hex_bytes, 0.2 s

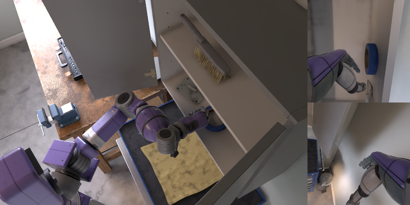R -243 799 -96, 0 100 0, 95 0 -32, 96, tips 15 -12 123, 21 106 124, 4 106 125, -13 107 122. L 84 957 524, 13 55 82, -96 27 -4, 19, tips 16 -23 124, 15 -71 125, 7 -43 74, -10 -40 66. Camera 1009, -9 85 52, 100 10 0

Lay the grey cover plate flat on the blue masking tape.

8008008008008008000008008008008008008008008008008008008007738248C16767F17BBCD7800800800800800800800800800800800800
